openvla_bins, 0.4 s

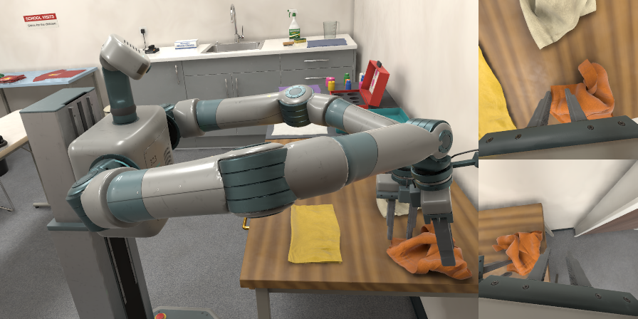R 423 186 803, 34 87 37, -37 48 -79, 40. L 417 195 1030, 9 90 42, 96 3 -26, 35. Base. Camera 1497, -9 -90 -42

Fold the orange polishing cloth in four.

128 128 128 128 128 128 80 129 138 132 128 130 129 70 128 128 128
